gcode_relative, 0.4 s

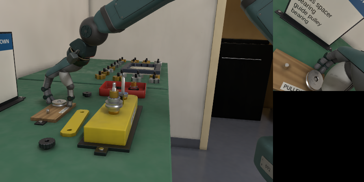R 621 -345 26, 0 0 -100, 84 -54 0, 55, tips 15 12 124, 24 82 125, 7 81 125. Camera 521 344 245, -19 -95 -26, -98 18 4

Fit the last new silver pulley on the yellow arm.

G91 G1 X0.0 Y0.0 Z0.0 A0.0 B0.0 C0.0 S44.7
M100 (thumb) 0.0 4.9 0.0
M100 (index) 0.0 -4.8 0.0
M100 (middle) 0.0 -5.3 0.0
